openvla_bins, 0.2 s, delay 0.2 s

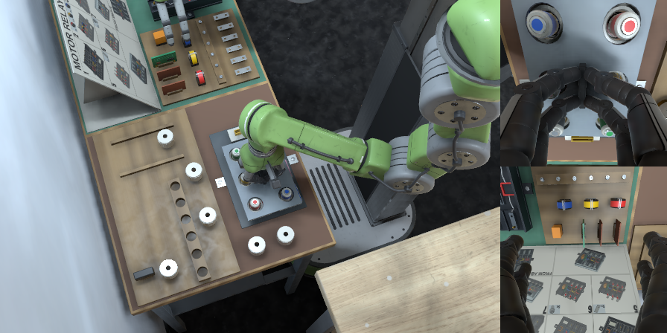R -186 -354 1276, -1 37 93, 33 88 -35, 126, tips 18 -74 147, 18 74 147, -18 74 147, -18 -74 147. L 25 13 1288, -1 38 93, -95 29 -12, 1, tips 19 7 146, 18 -10 147, -18 -10 146, -18 7 146. Base. Camera 1261, 1 -37 -93

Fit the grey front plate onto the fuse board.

128 128 128 128 128 128 255 128 128 128 128 128 128 128 128 128 128 128 128 129 129 132 128 128 128 0 128 128 128 128 128 128 128 128 128 128 128 128 128 128 128
